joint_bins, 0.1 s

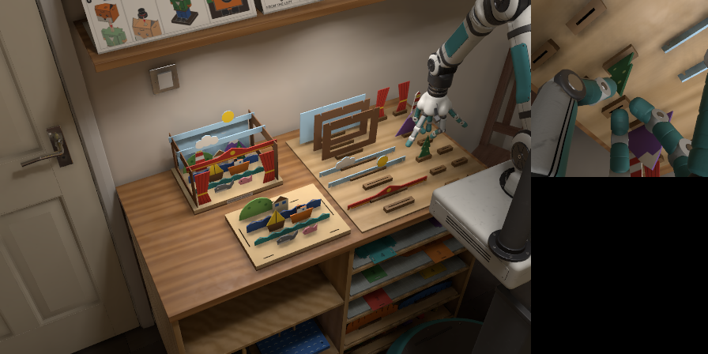R joints 12 32 113 0 34 -12, 532 -103 123, 0 0 -100, 100 -1 0, 20, tips 0 -18 146, 111 -36 131, 11 14 146, -11 15 147, -112 -36 130. Torso joints 743. Base. Camera -556 977 1213, 69 -31 -66, -44 -90 -3

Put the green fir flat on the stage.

128 133 128 128 124 128 28 128 130 128 128 128 128 127 127 128 130 126 128 129 128 129 128 128 128 128
